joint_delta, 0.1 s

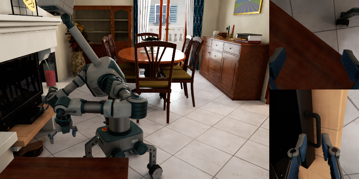R joints 90 -6 96 105 -25 -80 16, 489 -601 440, 46 -27 -85, -73 42 -53, 27. L joints 140 88 -105 118 110 -80 -55, 471 362 648, 3 -37 -93, -99 -10 1, 96. Torso joints 15. Base. Camera 593 1314 1194, -46 -83 -31, -88 48 0

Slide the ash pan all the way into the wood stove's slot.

R485480547548624503436500 L502501502501501498501500 T499 B500500500
